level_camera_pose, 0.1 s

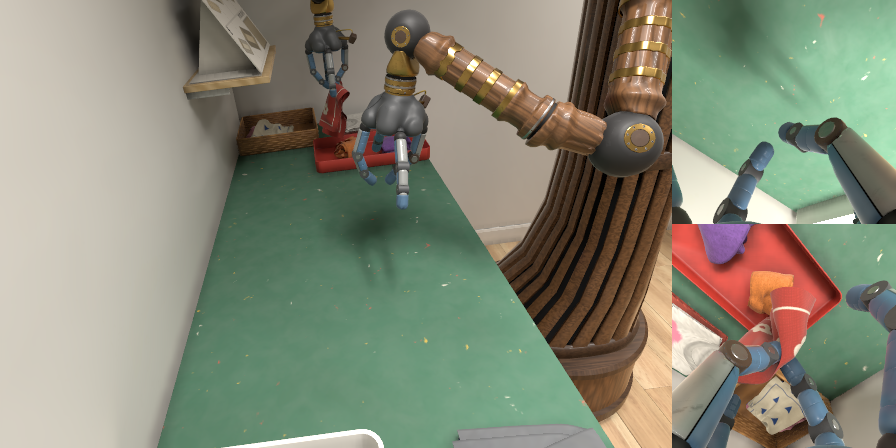R -57 380 1487, 0 100 -1, -100 0 -9, 0, tips 0 -12 180, 93 0 179, 0 8 176, -93 0 179. L 64 425 856, -17 98 -2, 98 18 9, 16, tips 0 6 176, 139 0 161, 0 -30 179, -140 0 160. Base. Camera 644, -5 52 85, 99 10 0
R486595622500600499400500491000t500500500i500500500m500500500r500500500 L516606464483598498598518509016t500500500i500500500m500500500r500500500 B500500500

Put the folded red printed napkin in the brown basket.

R486595622500600500400500491000t500508496m500494497 L516606464482598498598518509016i501500499r501500500 B507489500
